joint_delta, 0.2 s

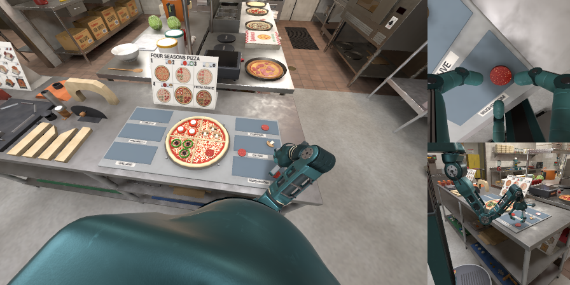R joints 26 23 119 36 -113 146, 462 -118 58, 1 0 -100, -86 -52 -1, 52, tips 0 -34 139, 30 17 139, -30 17 140. Torso joints 626. Base. Head 25 55. Camera 95 31 650, 52 25 -82, 43 -90 0

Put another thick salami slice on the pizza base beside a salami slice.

R505491500502500496499t500500501i500500500m500500500 B500500500
